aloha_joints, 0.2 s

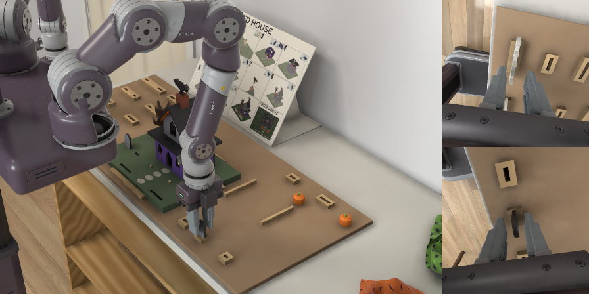R joints 14 51 37 111 0 -19 76, 286 -242 53, 0 0 -100, 100 1 0, 28. L joints 50 65 -5 117 2 3 -142, 283 458 95, 0 0 -100, 100 1 0, 28. Torso joints 849. Base. Camera -433 -1339 1107, 49 69 -54, 81 -59 -2
[0.881, 1.140, -0.092, 2.041, 0.038, 0.053, -2.481, 0.30, 0.236, 0.885, 0.640, 1.937, -0.007, -0.324, 1.329, 0.30, 0.849, 0.000, 0.000, 0.000]

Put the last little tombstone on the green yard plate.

[0.881, 1.140, -0.092, 2.041, 0.038, 0.053, -2.481, 0.30, 0.236, 0.885, 0.640, 1.938, -0.007, -0.323, 1.329, 0.00, 0.849, 0.000, 0.000, 0.000]
